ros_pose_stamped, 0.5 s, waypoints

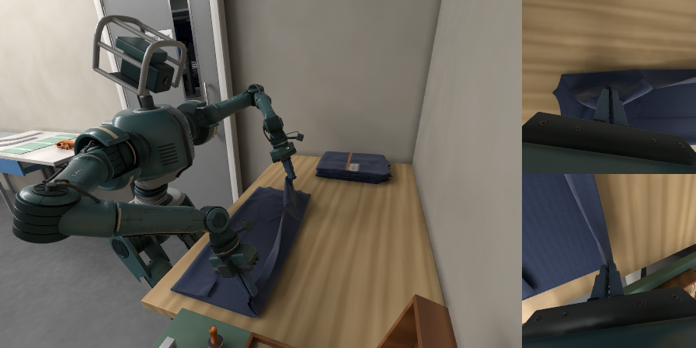R 489 -262 870, 38 0 -92, 92 0 38, 4. L 447 240 959, 34 -7 -94, -21 -98 0, 4. Base. Camera 731 -698 1402, -37 84 -40, 92 38 -6
right_pose: {position: {x: 0.4893, y: -0.2623, z: 0.8701}, orientation: {x: 0.694, y: 0.693, z: 0.140, w: 0.137}}
right_gripper: {position: 0.0039}
left_pose: {position: {x: 0.4469, y: 0.2401, z: 0.9590}, orientation: {x: 0.978, y: -0.105, z: 0.178, w: 0.018}}
left_gripper: {position: 0.0040}
base: {forward: 0.0000, left: 0.0000, turn_left: 0.000}

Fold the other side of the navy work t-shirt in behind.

right_pose: {position: {x: 0.4763, y: -0.2627, z: 0.8616}, orientation: {x: 0.689, y: 0.689, z: 0.160, w: 0.158}}
right_gripper: {position: 0.0000}
left_pose: {position: {x: 0.4060, y: 0.2397, z: 0.9344}, orientation: {x: 0.978, y: -0.114, z: 0.173, w: 0.021}}
left_gripper: {position: 0.0062}
base: {forward: 0.0002, left: -0.0001, turn_left: 0.000}
